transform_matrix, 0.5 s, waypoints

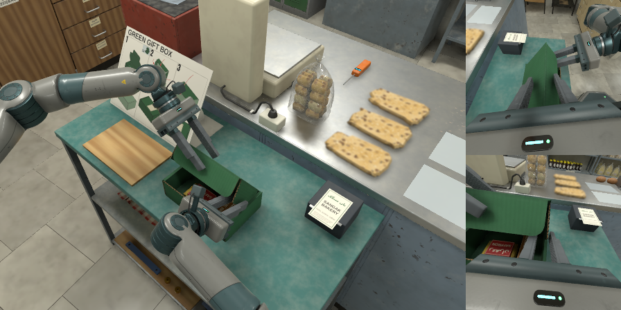R 702 -146 115, 87 1 -50, 0 -100 -3, 30. L 716 -27 186, -1 -74 -67, -98 -13 16, 55. Base. Camera 254 -506 933, 52 43 -74, 65 -76 0
right matrix: 0.500 -0.001 0.866 0.702 -0.022 -1.000 0.011 -0.146 0.866 -0.025 -0.500 0.115; gripper: 0.030
left matrix: 0.206 -0.978 -0.013 0.716 -0.659 -0.129 -0.741 -0.027 0.724 0.162 -0.671 0.186; gripper: 0.055
base: 0.000 0.000 0.000

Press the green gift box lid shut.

right matrix: 0.460 0.314 0.831 0.658 0.261 -0.942 0.212 -0.166 0.849 0.119 -0.515 0.146
left matrix: 0.175 -0.985 0.015 0.713 -0.662 -0.129 -0.738 -0.027 0.729 0.119 -0.674 0.180; gripper: 0.054
base: 0.000 0.000 0.001
